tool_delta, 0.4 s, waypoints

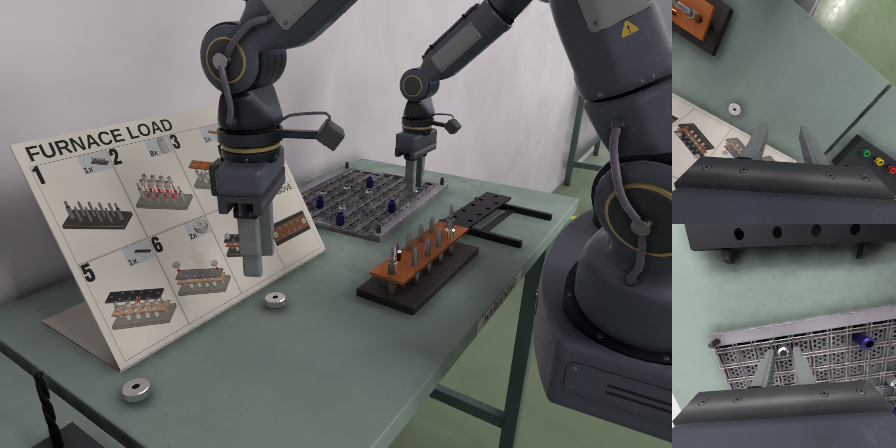R 177 380 1132, 0 100 0, -58 0 -81, 25. L -92 272 549, 0 100 0, -13 0 -99, 44. Base. Camera 418, 0 39 92, 100 1 0

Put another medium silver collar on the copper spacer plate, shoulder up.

R500500512500499500475 L500500500 B500500500
